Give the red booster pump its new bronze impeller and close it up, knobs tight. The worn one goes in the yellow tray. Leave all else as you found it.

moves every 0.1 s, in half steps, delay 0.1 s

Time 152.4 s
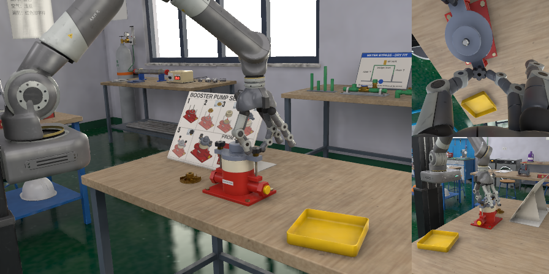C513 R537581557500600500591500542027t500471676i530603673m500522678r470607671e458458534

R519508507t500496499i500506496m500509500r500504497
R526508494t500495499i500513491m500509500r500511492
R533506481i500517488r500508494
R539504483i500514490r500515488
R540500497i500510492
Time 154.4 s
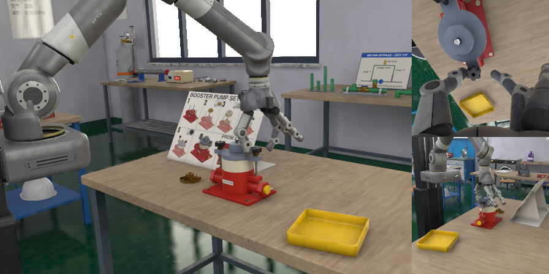C513 R540581557500600500591500542052t500458677i530625657m500533678r470623659e459459535

R540502493t500504499
R539500509t500506499
R532500524t500507498
R519500539t500508498
R504500548t500507498
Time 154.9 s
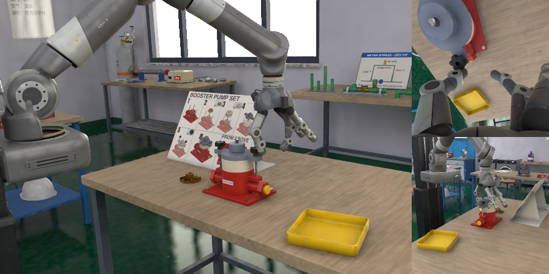C513 R550581557500600500590500543049t500461676i530625657m500533678r470623659e465465535

R486500549t500505499
R471502540
R464502525t500498501
R460502507t500496501
R461502489
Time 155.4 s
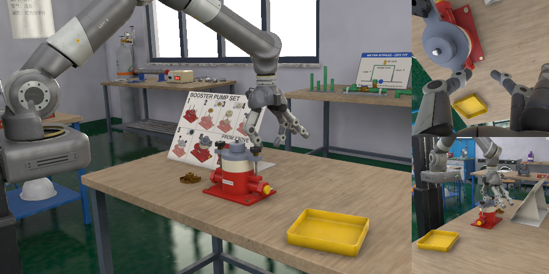C513 R545581567500600500590500543040t500470674i530625657m500533678r470623659e464465539

R464500477t500494502
R477500464t500492502
R492502452t500492502
R510502451t500494501
R525500458
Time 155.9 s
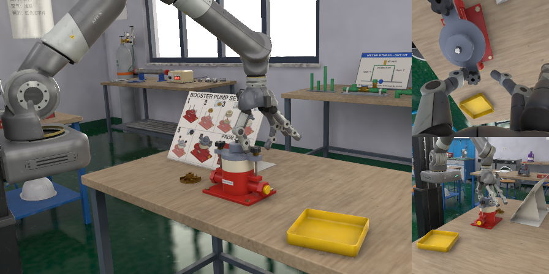C513 R538581560500600500591500542049t500461677i530625657m500533678r470623659e459459536

R534500473
R539500489t500503499
R539500505t500505499
R536502519t500507499
R523500534t500508499
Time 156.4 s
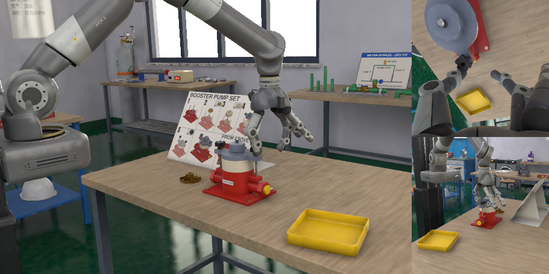C513 R548581556500600500591500542053t500457677i530625657m500533678r470623659e464463534

R508500548t500508499
R490500549t500506499
R475502544
R464502529
R461502513t500497500
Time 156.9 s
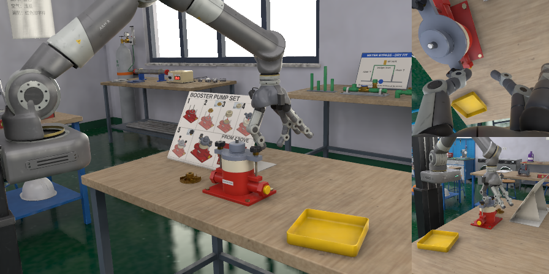C513 R548581566500600500590500543041t500469675i530625657m500533678r470623659e465466539

R460502495t500495501
R464500481t500493501
R475500466t500492502
R488502455t500492502
R506500451t500493501
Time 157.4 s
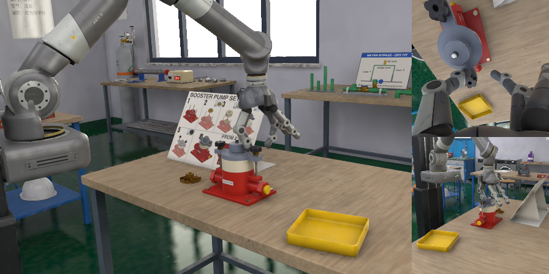C513 R538581564500600500591500542045t500465676i530625657m500533678r470623659e459460538

R521500456
R532500469
R539500483t500503500
R540500501t500505500
R537500515t500506499
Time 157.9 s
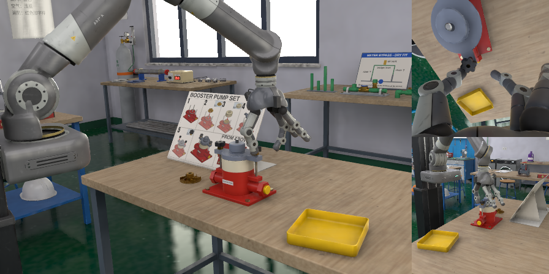C513 R545581555500600500591500542053t500457677i530625657m500533678r470623659e462461534

R524500530t500508499
R515500539t500509499
R512502531t500507499
R511502509
R498500474
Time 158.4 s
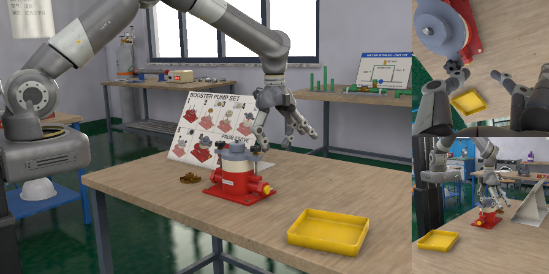C513 R551581561500600500590500543044t500466676i530625657m500533678r470623659e466467537

R478500450t500499500
R457498457
R442498482
R441500513t500498500
R450500530
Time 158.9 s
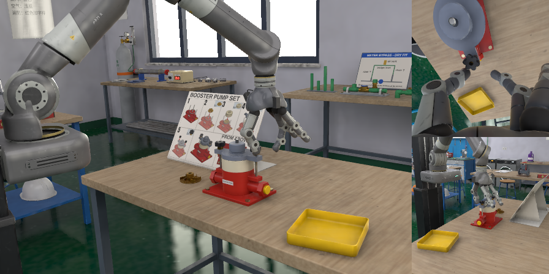C513 R542581553500600500591499542045t500465675i530625657m500533678r470623659e461460533

R472500522
R490500507
hold
hold
hold
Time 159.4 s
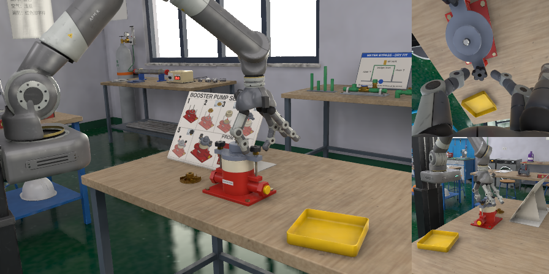C513 R536581557500600500591500542046t500464675i530625657m500533678r470623659e457457534

hold
hold
R500502500
hold
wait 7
R500500500500544500500t500502500m500496499r500502498
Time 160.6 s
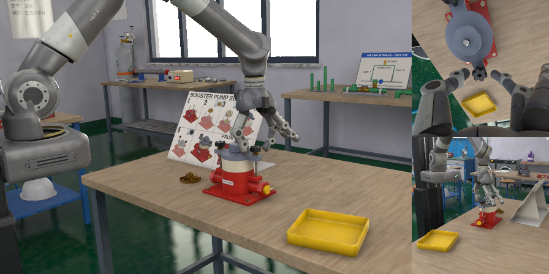C513 R536581557500600500591500542046t500464675i530625657m500533678r470623659e457457534

R500500500500586500500t500511498i500495504m500483496r500499501
R500498502500598500500t500504500i500499501m500494499r500502498
R500498500500600500500t500514497i500495504m500481495r500499501
R500500498500600500500t500497501i500503498m500508502r500503497
R498500500500600500500
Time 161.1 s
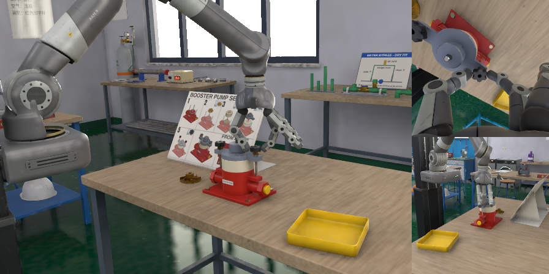C513 R536581557500600500596500472029t500471675i530622659m500523676r470622660e455458541

R498500500500600500500t500494502m500511503
R500500500500600500500t500496501m500505501r500504496
R500500500498598500500t500499500m500501500
R500498500498598500500m500499500
R500500500500600500500
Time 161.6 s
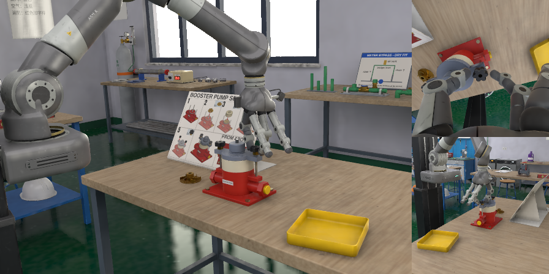C513 R536581557500600500530500405042t500466676i530625657m500532678r470622659e452461550

R500500500500600500500
R500500500500598500500
R500500500498592500500
R498500500498556500500
R500500500500516498500
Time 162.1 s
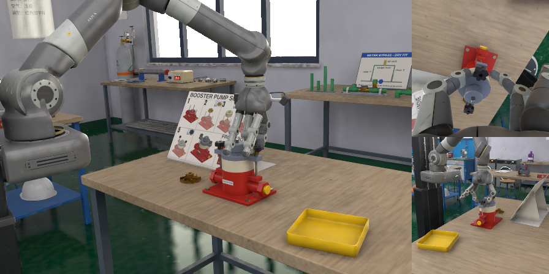C513 R536581557499600500440500420041t500467676i530625657m500531678r470622659e449465560

hold
hold
Rt500504500m500495500r500503497
Rt500512500m500488500
Rm500488500
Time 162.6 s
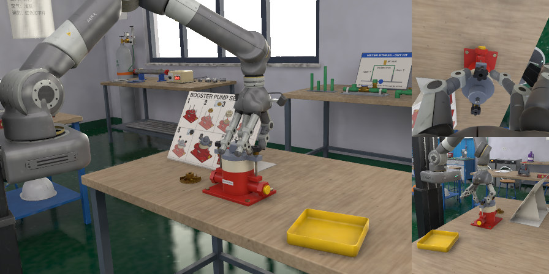C513 R536581557500600500434500425040t500468676i530625657m500530678r470622660e449465561

Rt500500499m500498499r500503497
Rt500500499i500498502m500495497r500502498
Rt500503498i500494505m500490496r500498502
R500500500500494500500t500505498i500493506m500489496r500494505
R500500500500458500500t500507498i500492506m500488496r500492506
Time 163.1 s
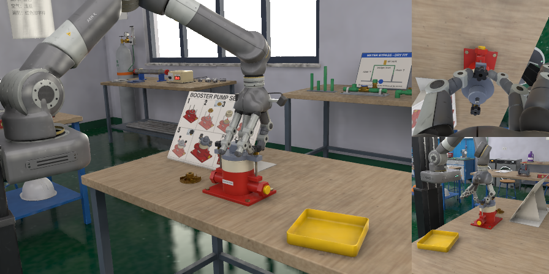C513 R536581557500600500434500425030t500472675i530623658m500525678r470620661e449465561

R500498502500418500500i500492506r500492506
R500498500500402500500i500492506r500494504
R500498500500400500500i500492505r500494504
R500498500500402500500i500492505r500495503
R500498500500402500500i500492505r500495503
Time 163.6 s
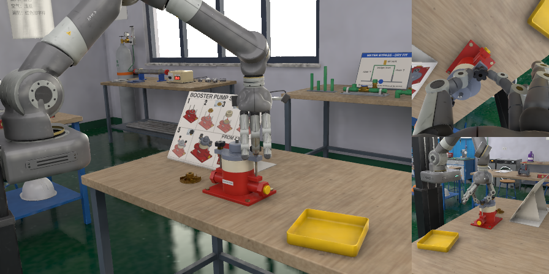C513 R536581557500600500500500400028t500473675i530611668m500525678r470609669e451461553

R500498500500400502500i500492505r500495503
R500498500500400502500i500492505r500495503
R500498500502400500500
R500498500502400500500
R500498500500402500500
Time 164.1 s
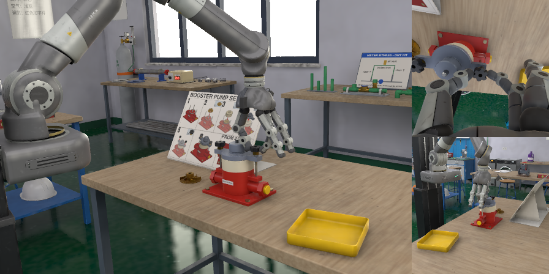C513 R536581557500600500583500444028t500473675i530599675m500525678r470602673e454458543

R500498500500402500500
R500498500500400500500
R500500500500400500500
R500500500500400500500
R500500500500402500500
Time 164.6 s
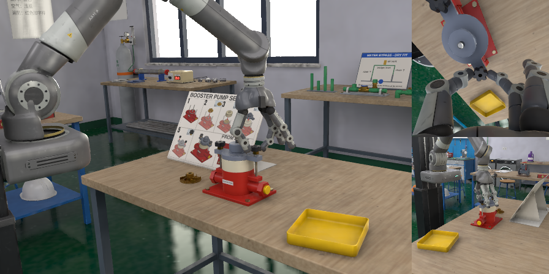C513 R536581557500600500593500536028t500473675i530598675m500524678r470602674e457457535

R500500500500402502500
R500500500500402502500
R500500500502402500500
R500500500502400500500
R500500500500400500500
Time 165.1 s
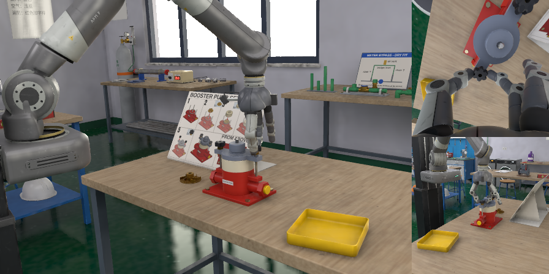C513 R536581557500600500523500597028t500473675i530598676m500524677r470602674e460457526

R500500500500402500500
R500500500500402500500
R500496500500408500500t500507498i500500499m500489497
R500476498500444500500t500507498m500492498
R498454498500488500500i500499500
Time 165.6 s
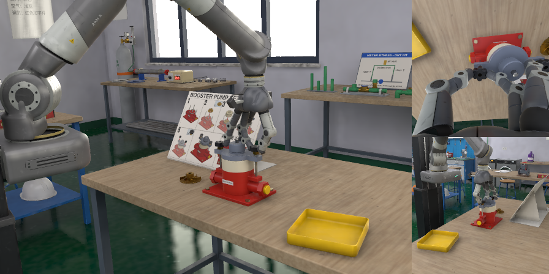C513 R536580557500600500434500575025t500474675i530600675m500522677r470602674e463458519

R487450493500540500500i500496502m500491498
R475460484500582500500t500506498i500495502m500492498r500499500
R462464471500598500500t500505499m500493499
R449466460500600500500m500492498r500499500
R438474455500600502500t500506498m500490497r500497501
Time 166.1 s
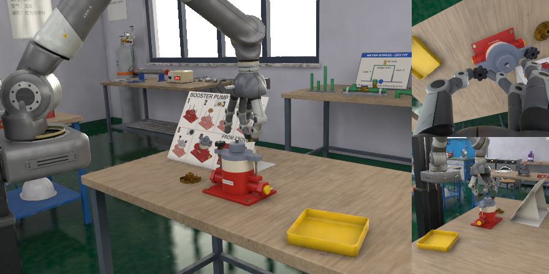C513 R531569554500600500472500596026t500474675i530594676m500523678r470600674e453450519

R436488453500600502500r500496502
R438508455498598502500t500508498m500489497r500496502
R440526456498598502500r500496501
R447544462500598502500t500507498
R455558467500598502500
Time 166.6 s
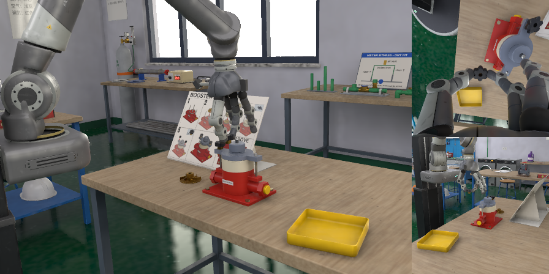C513 R514568541500600500564500577025t500475675i530594676m500523678r470596676e437441518

R464568475498598502500
R472574480498598500500
R479578486500598500500
R483580489500596500500
R489584491500576498500
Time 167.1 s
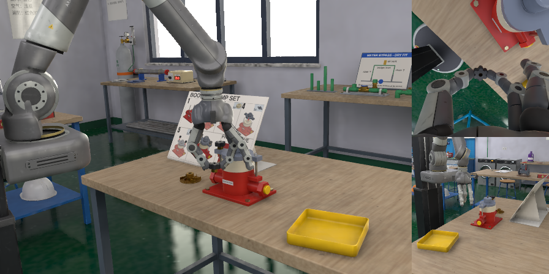C513 R504588534499600500600501492025t500475675i530594676m500523678r470594676e441444524

R492588495500552498500
R494584496500528500500
R498574498
R500554498
R498534500
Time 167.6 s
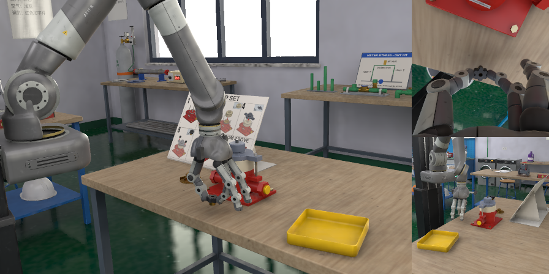C513 R502611533499600500587501450025t500475675i530594676m500523678r470594676e456455531

R498514502
R500504500t500506499m500490497
Rt500505499i500501500m500492498
Rt500504499i500502499m500493498r500502499
Rt500504499m500494498
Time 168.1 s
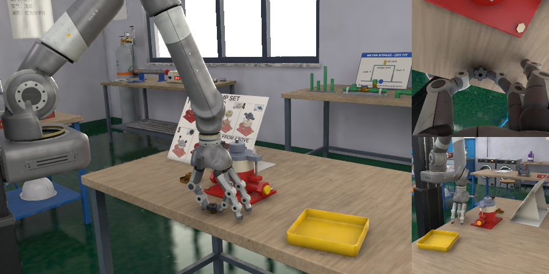C513 R502615533499600500587501451025t500474676i530594676m500523678r470594676e459457531

R500502500t500501500i500499500m500498500r500501500
Rt500499500m500501500r500499501
Rt500498500m500502500
Rt500497500m500503500
R500496500t500497500m500503500r500499500
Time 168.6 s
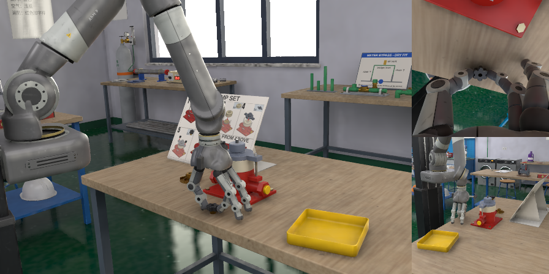C513 R502615533499600500587501451028t500473676i530594676m500524678r470595676e459458531

R500490500t500497500i500502499m500504500r500502499
R500474500t500499500i500516492r500516492
R500454502500502500500t500499500i500520489r500520489
R503432512500512498500r500519488
R504420526500524500500i500515490r500515489
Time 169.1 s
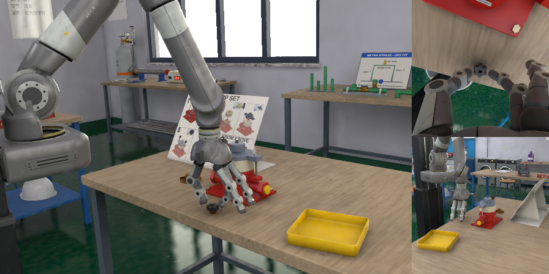C513 R502610533500600500587500450035t500470676i530607670m500529678r470607670e455454530

R505418544500528502500i500512491r500512491
R510422557498530502500i500509493
R511428567498530500500r500504497
R512434575500528500500i500503497
R512438579500528502500
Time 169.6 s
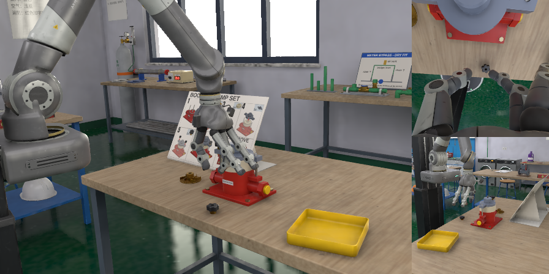C513 R504588546501600500571500429036t500470676i530623659m500529678r470624657e439445535

R514442583500528502500
R515450587500528500500i500503497
R515456587500530500500
R515466587500528502500
R514478581500528500500
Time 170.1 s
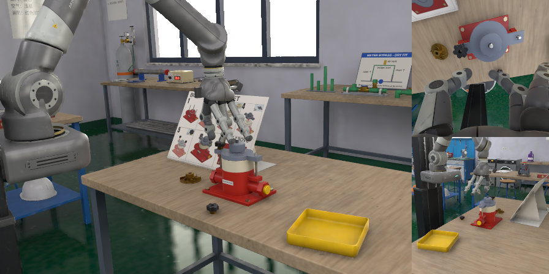C513 R508572569500600500548500412036t500470676i530622660m500529678r470625657e433445543

R509498560500528500500
R505514536500526500500
R503514514502516500500
hold
hold
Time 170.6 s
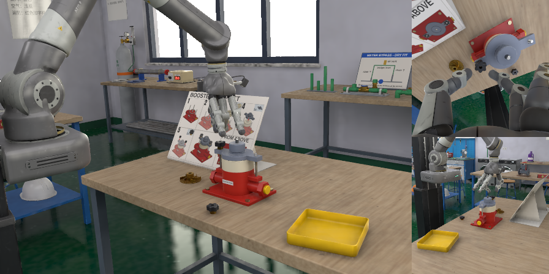C513 R511572583500600500526500403036t500470676i530622660m500529678r470625657e434450551

hold
hold
hold
hold
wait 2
R500512500
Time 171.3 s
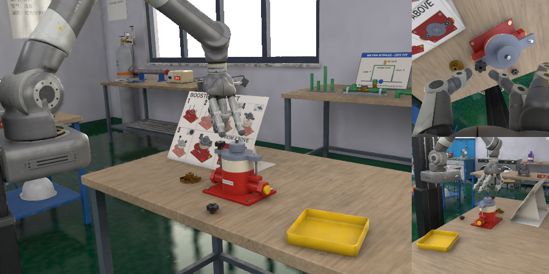C513 R511572583500600500526501404036t500470676i530622660m500529678r470625657e434449551

R498524500
R500534500498500500500
R500534498
R500528500
R500518500
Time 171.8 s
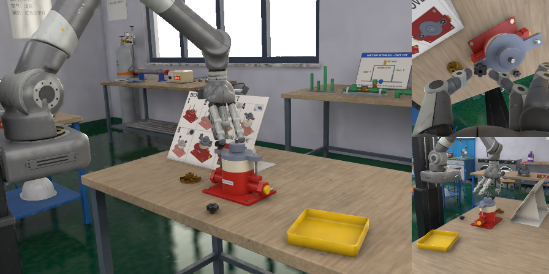C513 R510578583499600499526500403036t500470676i530622660m500529678r470625657e436452553

R498510500
hold
R500500500
hold
Rt500504500i500503497m500495500
Rt500508500m500492500
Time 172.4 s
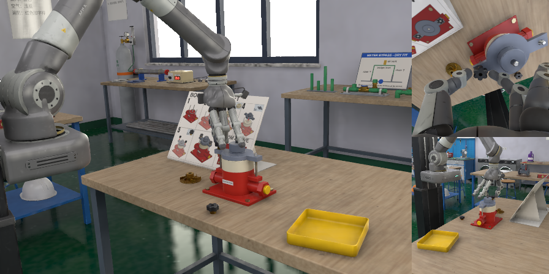C513 R510581583500600500526500403036t500470676i530622660m500529678r470625657e437453554

Rt500507498i500501499m500489497r500499501
Rt500503500i500503497m500497500r500500499
Rt500507498i500502498m500488496r500499501
Rt500518494i500499500m500473489r500497503
Rt500527488i500496503m500459479r500495504
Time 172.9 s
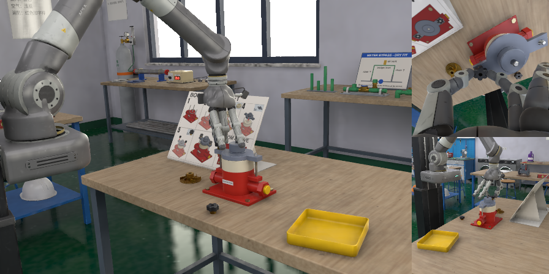C513 R510581583500600500526500403025t500475676i530620661m500523678r470622660e437453554

Rt500527487i500494505m500459478r500491507
R500498500500494500500t500528487i500495504m500459478
R500498500500462500500t500527488i500496502r500492506
R500498500502428500500i500497502r500492505
R500498500502412500500i500498501r500492505
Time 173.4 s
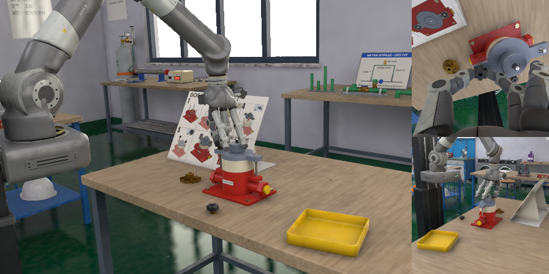C513 R510581583500600499545500411022t500476675i530610669m500522678r470612668e438453553

R500498500500410500500i500494504r500494504
R500498500500410500500i500495503r500493504
R502498500502410502500
R502498500502412502500i500498501r500497501
R500498500500412502500i500497501r500497501
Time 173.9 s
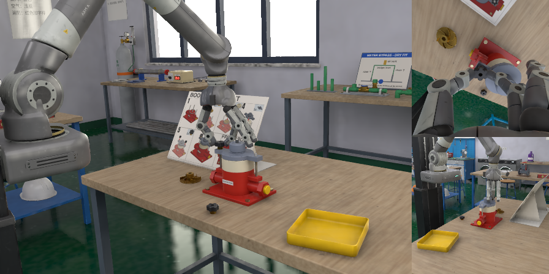C513 R510581583500600500598500478022t500476675i530604672m500522678r470601674e442451546

R500498500500410500500r500497501
R502498500500416500500i500497502r500495502
R502498500500450502500i500495502r500495502
R502498500500484502500
Ri500498501
